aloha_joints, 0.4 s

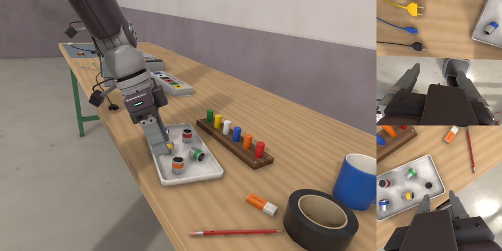R joints -34 31 39 76 -43 31 88, 489 9 99, 34 -19 -92, -30 -95 9, 48. L joints 25 27 19 100 0 34 -25, 415 354 146, 0 0 -100, 0 -100 0, 94. Torso joints 777. Camera 358 -425 369, 36 82 -45, 93 -37 7
[0.433, 0.472, 0.329, 1.752, 0.000, 0.589, -0.434, 1.00, -0.601, 0.541, 0.673, 1.325, -0.754, 0.542, 1.531, 0.51, 0.777]

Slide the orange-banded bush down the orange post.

[0.433, 0.472, 0.329, 1.752, 0.001, 0.589, -0.434, 1.00, -0.747, 0.618, 0.842, 1.078, -1.138, 0.726, 2.157, 0.51, 0.777]
